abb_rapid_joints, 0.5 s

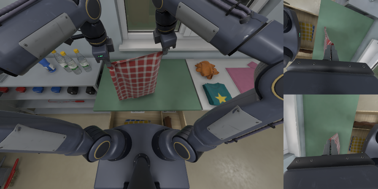R joints -31 17 11 77 -36 95 -61, 435 -108 1196, 25 -19 -95, -96 -19 -21, 2. L joints -27 4 4 90 -24 90 -47, 382 155 1170, 16 3 -99, 97 20 16, 2. Torso joints 484. Base. Head 0 60. Camera 38 0 1481, 50 0 -87, 0 -100 0
T_ROB_R: MoveAbsJ [-30.8,16.8,10.9,77.2,-36.4,95.4,-61.5], vmax, fine, tool0;
T_ROB_R: g_MoveTo 1.9;
T_ROB_L: MoveAbsJ [-27.2,3.8,4.4,90.1,-23.8,89.8,-47.5], vmax, fine, tool0;
T_ROB_L: g_MoveTo 2.1;
Set_torso [483.9];
Set_base [0.0,0.0,0.0];
Set_head [0.0,60.2];

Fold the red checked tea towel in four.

T_ROB_R: MoveAbsJ [-34.2,6.7,13.2,86.7,-34.2,99.3,-55.2], vmax, fine, tool0;
T_ROB_R: g_MoveTo 0.0;
T_ROB_L: MoveAbsJ [-31.0,-4.5,8.5,96.6,-22.1,94.0,-42.8], vmax, fine, tool0;
T_ROB_L: g_MoveTo 0.0;
Set_base [-0.2,0.0,0.0];
